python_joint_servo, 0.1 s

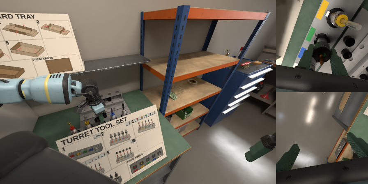R joints 91 62 -56 131 -76 112 -101, 319 -280 303, 0 1 -100, 17 99 1, 110. L joints 117 69 -118 115 -90 76 -164, 393 365 148, 0 0 -100, 48 88 0, 37. Torso joints 502. Base. Camera 116 30 603, 76 28 -58, 34 -94 0
right.servo_j([1.587, 1.090, -0.969, 2.284, -1.330, 1.948, -1.755])
right.gripper.move(0.110)
left.servo_j([2.050, 1.204, -2.060, 2.006, -1.575, 1.323, -2.864])
left.gripper.move(0.037)
torso.move(0.502)
base.move(0.000, 0.000, 0.000)

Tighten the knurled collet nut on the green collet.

right.servo_j([1.583, 1.089, -0.973, 2.281, -1.334, 1.946, -1.757])
left.servo_j([2.065, 1.196, -2.092, 2.001, -1.572, 1.305, -2.869])
left.gripper.move(0.027)
torso.move(0.503)
